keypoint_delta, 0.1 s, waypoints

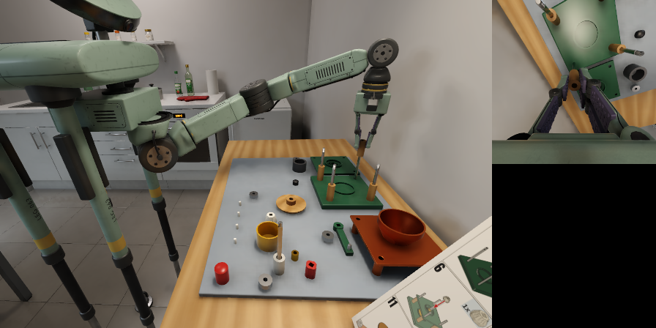R 353 262 651, 0 100 0, -90 0 44, 18. Base. Camera 429, -2 45 89, 100 4 0

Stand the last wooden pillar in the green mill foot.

R499540501493500502511500494 B500500500
